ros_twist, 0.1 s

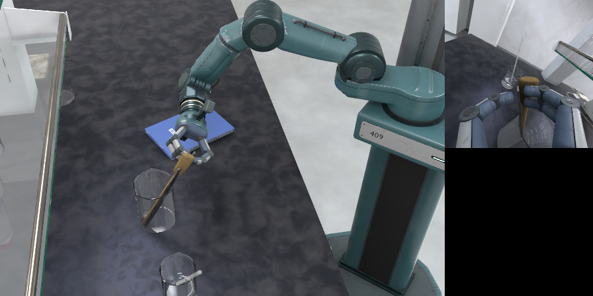R 488 -335 1035, 81 56 -20, 56 -61 55, 12, tips 0 -14 109, 10 13 109, -10 13 109. Camera 1135 212 1818, -61 -44 -66, -58 82 0

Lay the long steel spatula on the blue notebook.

twist: {linear: {x: 0.000, y: 0.000, z: 0.000}, angular: {x: 0.00, y: 0.00, z: 0.00}}
gripper: {position: 0.003}
thumb: {thumb_x: 0.000, thumb_y: 0.030, thumb_z: -0.005}
index: {index_x: 0.000, index_y: -0.021, index_z: 0.000}
middle: {middle_x: 0.000, middle_y: -0.021, middle_z: 0.000}
